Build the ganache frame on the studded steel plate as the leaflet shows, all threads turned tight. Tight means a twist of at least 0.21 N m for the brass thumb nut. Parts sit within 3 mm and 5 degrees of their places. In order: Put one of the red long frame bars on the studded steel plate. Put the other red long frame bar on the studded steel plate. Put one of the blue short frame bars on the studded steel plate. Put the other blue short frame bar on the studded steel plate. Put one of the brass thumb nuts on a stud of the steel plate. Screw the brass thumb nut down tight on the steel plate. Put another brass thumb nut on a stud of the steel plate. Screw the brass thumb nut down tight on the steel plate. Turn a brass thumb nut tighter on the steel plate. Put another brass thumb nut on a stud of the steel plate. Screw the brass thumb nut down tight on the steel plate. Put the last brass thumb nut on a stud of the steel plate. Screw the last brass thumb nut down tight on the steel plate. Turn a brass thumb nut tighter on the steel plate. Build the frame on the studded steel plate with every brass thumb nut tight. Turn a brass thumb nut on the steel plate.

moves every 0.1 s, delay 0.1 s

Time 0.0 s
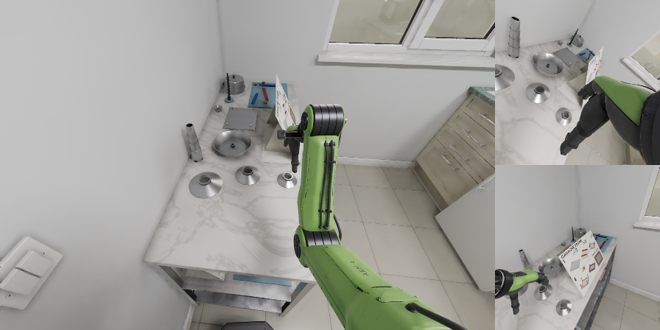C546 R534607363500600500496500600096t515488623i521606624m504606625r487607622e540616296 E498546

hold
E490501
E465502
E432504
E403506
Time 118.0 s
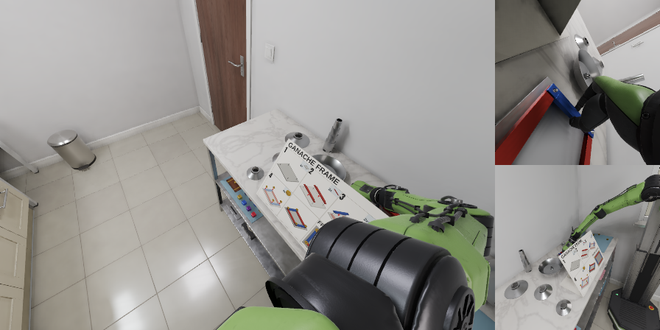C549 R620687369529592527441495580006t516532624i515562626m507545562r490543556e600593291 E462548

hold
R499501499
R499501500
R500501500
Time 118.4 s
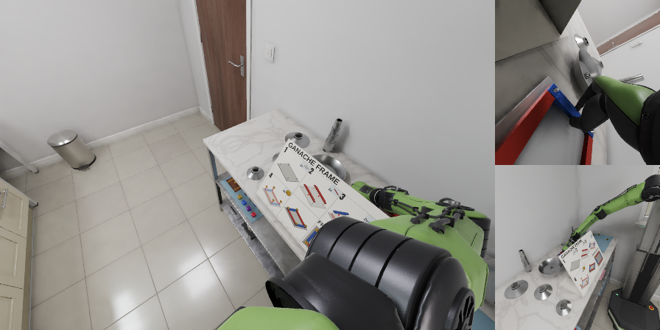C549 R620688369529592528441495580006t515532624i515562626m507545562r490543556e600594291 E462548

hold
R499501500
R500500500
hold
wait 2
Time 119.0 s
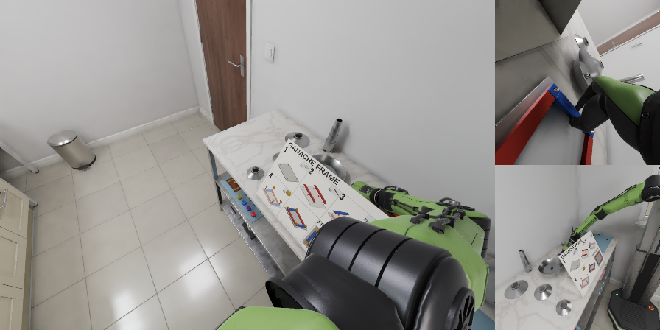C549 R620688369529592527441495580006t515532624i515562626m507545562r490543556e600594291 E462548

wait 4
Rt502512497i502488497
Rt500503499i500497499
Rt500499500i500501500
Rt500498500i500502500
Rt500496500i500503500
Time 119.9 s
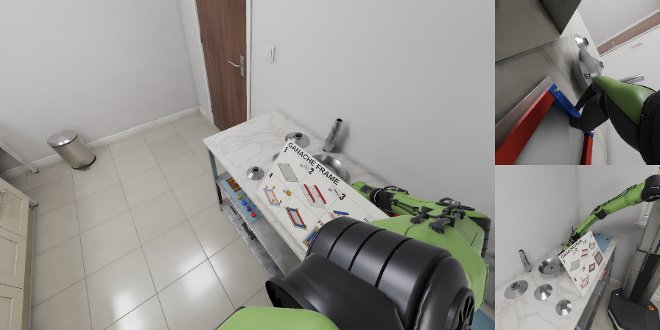C549 R620688369529592528441495580007t515531624i515563626m507545562r490543556e600594291 E462548

Rt500495500i499505499m500500501
Rt500491500i499507499m500500502r500498504
Rt500490500i500505499m500499507r500497507
Rt500491500
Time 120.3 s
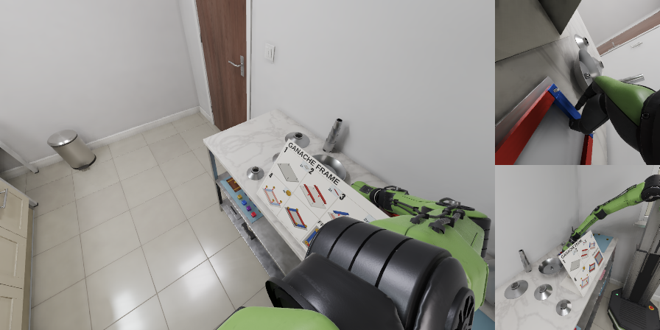C549 R620688369529592528441494580014t515528624i515568626m507545563r490543557e600594290 E462548

Rt500493500m499500506r500499505
Ri500499500m499500506r500500504
Rt501497501
Rt501499501i500499500
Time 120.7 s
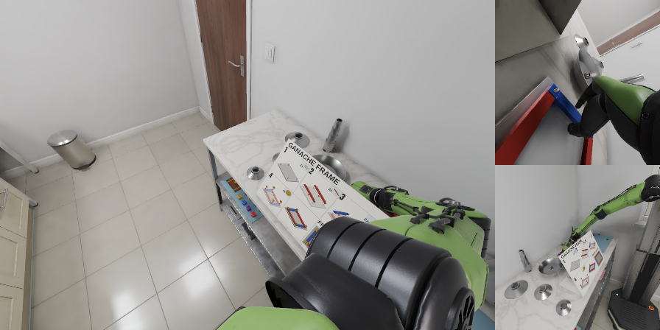C549 R620688369529592528441495580023t514519624i515571625m506544571r490540564e600594291 E462548

hold
Rt502500501
R500499500
R500495500t502501500e500495500
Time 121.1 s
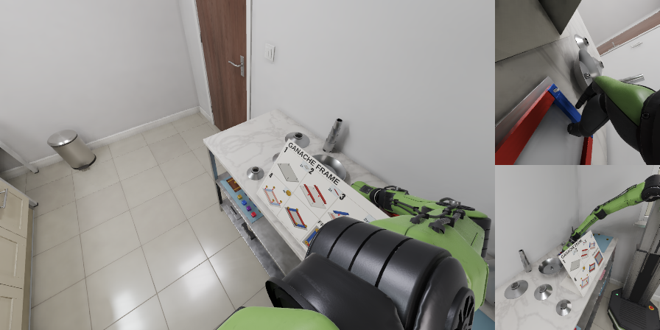C549 R620687369529592527441495580022t514520625i515570625m506544574r490541566e600594291 E462548

R500487500e500487500
R499478500t500504500e501478500
R499473499t499503500e502473501
R499472499e502472501
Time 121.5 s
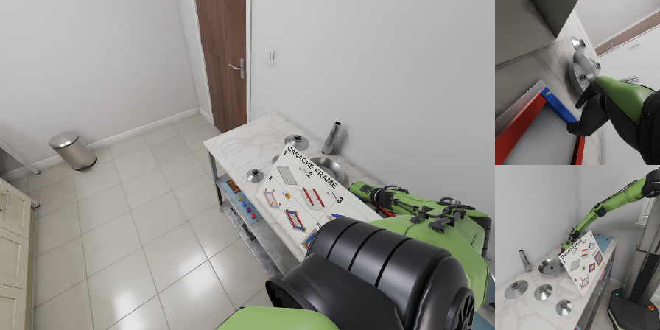C549 R620687369529592527441495580020t516522625i515570625m506544574r490541566e600595291 E462548

R499475499e501475501
R499480499e499481499
R500488499e498489498
hold
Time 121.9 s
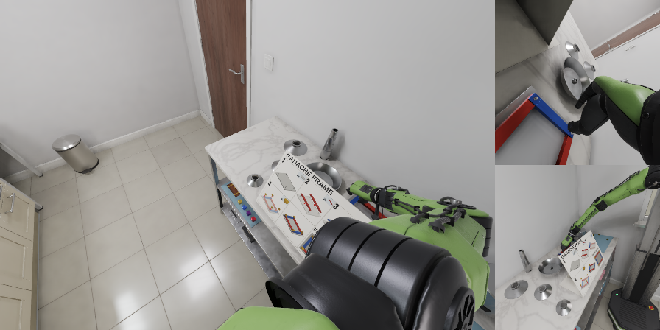C549 R620687369529592527441495580019t515523625i515570625m506544574r490541566e600594291 E462548

hold
hold
hold
hold
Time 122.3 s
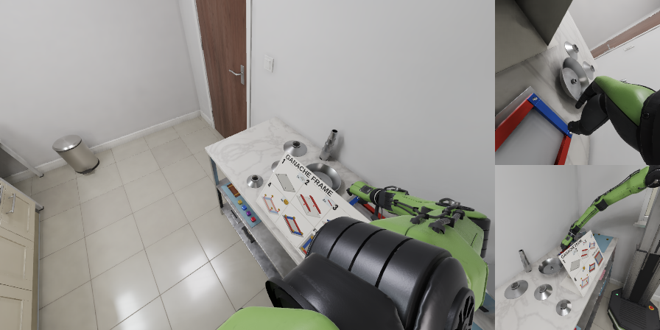C549 R620688368529592528441494580019t515523625i515570625m506544574r490541566e600594290 E462548

R495494509501502502500t500495500i500505500
R491487520502505504500
R486480531503507507500
R483475537504508509500
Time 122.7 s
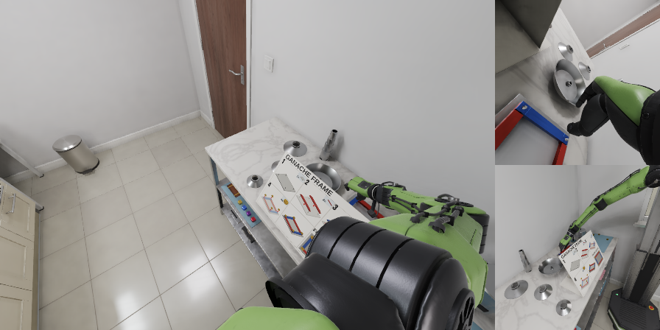C549 R617684374526592528445491583025t515519625i515574625m506544574r490541566e599593292 E462548

R481473539505508510500
R479472538506508510500
R478472537506508511500
R476472535506508511500
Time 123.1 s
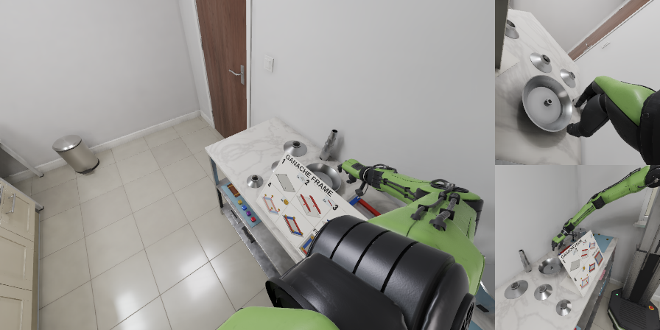C549 R608673391516593532458477588026t515518625i515575625m506544574r490541566e598589298 E462548

R474472534506508511500
R472473532506507512500
R470474530506506512500
R467475528506505512500
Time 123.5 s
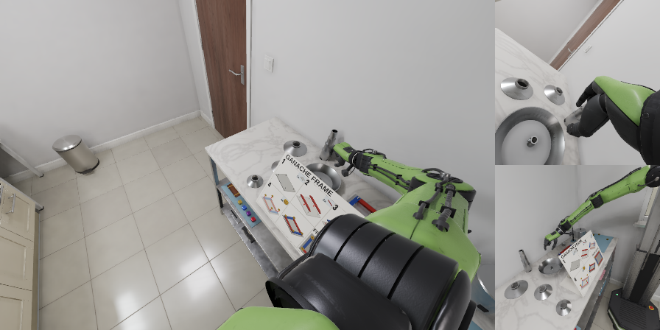C549 R596661405503592539474463589026t515518625i515575625m506544574r490541566e596587303 E462548

R463478525506504512500
R460482522506503512500
R456486519506502511500
R453489517506501509500
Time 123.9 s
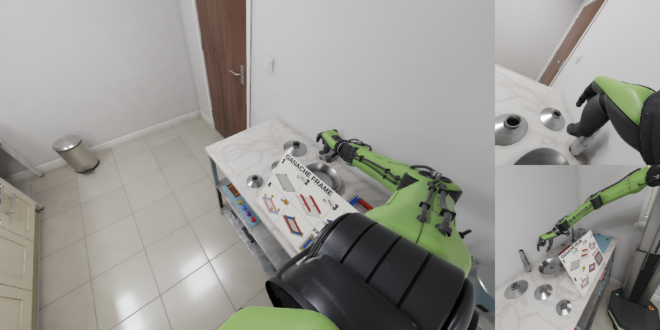C549 R579651416490588547486452587026t515518625i515575625m506544574r490541566e593589307 E462548

R453490516506501507500
R453490517506502504500
R452490518505503501500
R451490518504503498500
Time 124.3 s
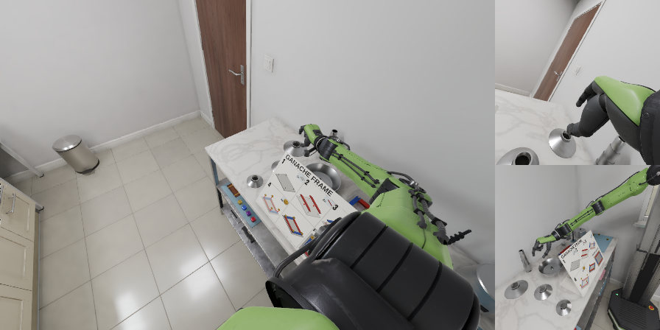C549 R559647423484582555493444582026t515518625i515575625m506544574r490541566e586598309 E462548

R451489518503503495500
R451488517501503493500
R449487514499503492500
R450487511497501491500
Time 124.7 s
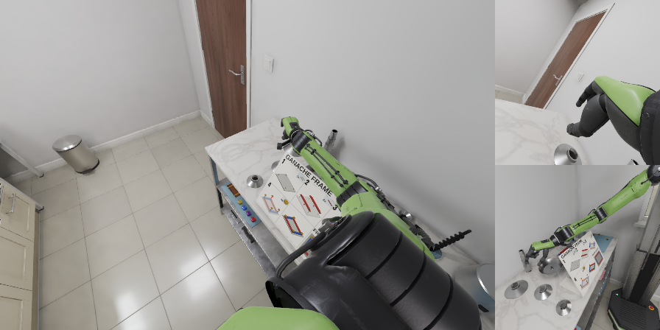C549 R538642430493581558493442581026t515518625i515575625m506544574r490541566e571608313 E462548

R456487508496500490500
R464488505496499491500
R474490502497499494500
R483494500498499496500
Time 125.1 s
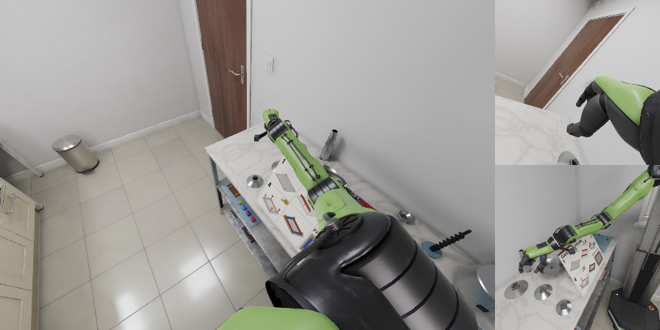C549 R521637433504585553485448584026t515518625i515575625m506544574r490541566e554612319 E462548

R491497499499499498500
hold
R499501500500500500500
R500501500
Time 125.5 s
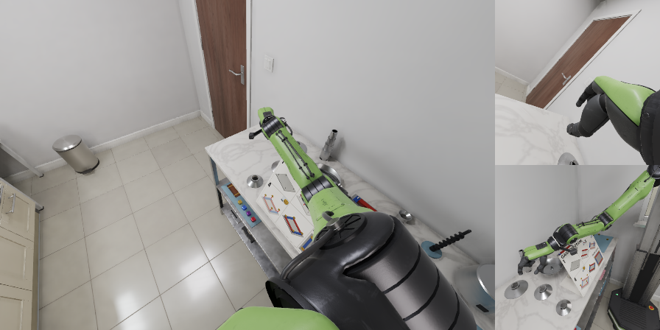C549 R517636433506585552483450585026t515518625i515575625m506544574r490541566e550612321 E462548

hold
B500500496
B500500489
B500500480
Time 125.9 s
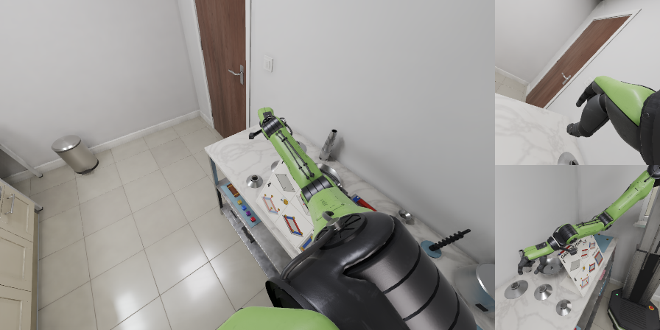C549 R517636433506586552483450585026t515518625i515575625m506544574r490541566e549612321 E462548

B500500472
R502500499 B500500465
B500500458
B500500451
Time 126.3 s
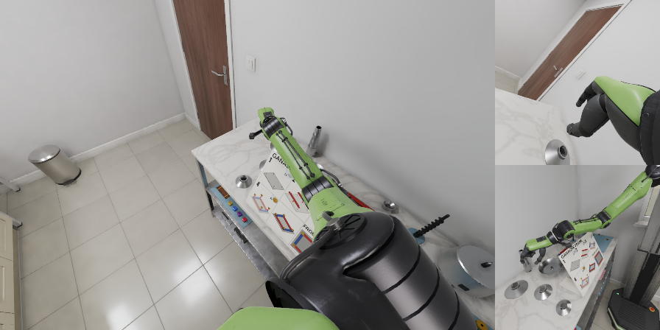C549 R518636433506585552483450585026t515518625i515575625m506544574r490541566e548612321 E462548

B500500444
R501500500 B500500439
B500500434
B500500429
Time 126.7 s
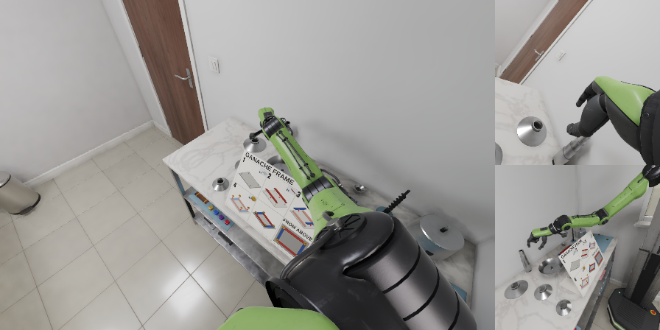C549 R518636433506585552483450585026t515518625i515575625m506544574r490541566e547612321 E462548

R501499499 B500500425
B500500422
B500500419
B500500417
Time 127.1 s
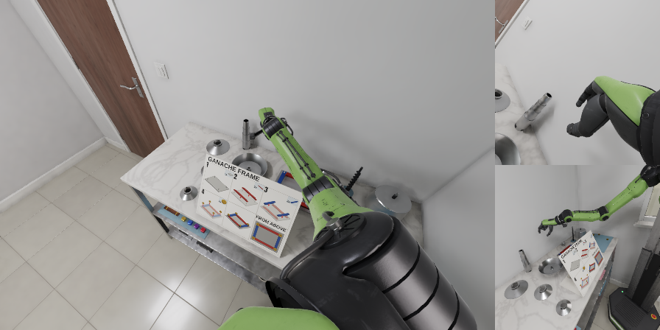C549 R518636433506585552483450585026t515518625i515575625m506544574r490541566e547612321 E462548

B500500417
B500500416
B500500416
B500500418
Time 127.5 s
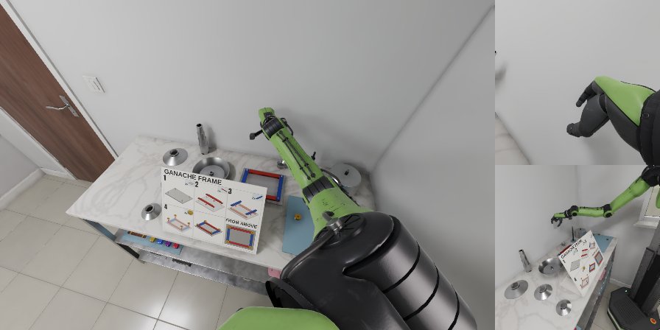C549 R518636433506585552483450585026t515518625i515575625m506544574r490541566e547612321 E462548

B500500421
B500500423
B500500427
B500500431
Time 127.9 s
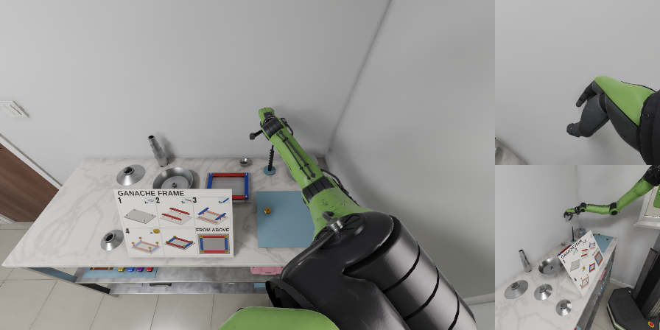C549 R518636433506585552483450585026t515518625i515575625m506544574r490541566e547612321 E462548

B500500436
R499499500 B500500442
B500500448
B500500454
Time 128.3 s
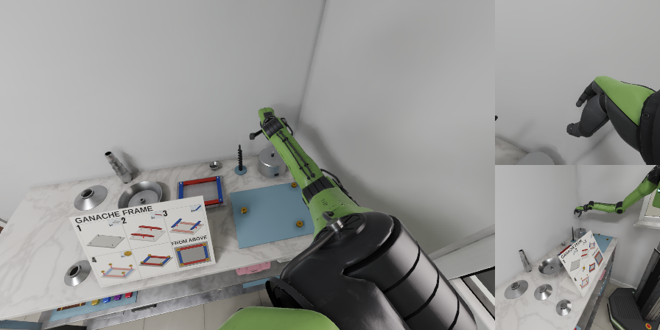C549 R518636433506585552483450585026t515518625i515575625m506544574r490541566e548612321 E462548

B500500462
R499500500 B500500470
B500500477
B500500484
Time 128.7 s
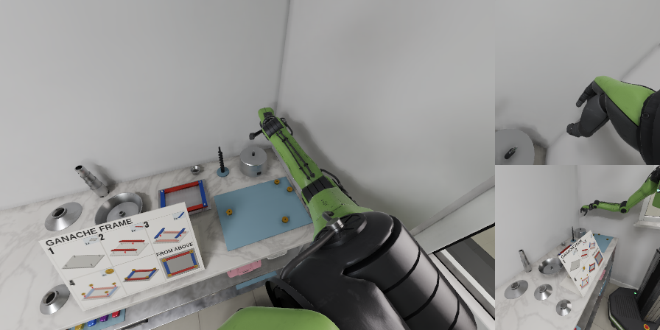C549 R518636433505585552483450585026t515518625i515575625m506544574r490541566e549612321 E462548

R498499500 B500500492
hold
hold
R504509494499499497500
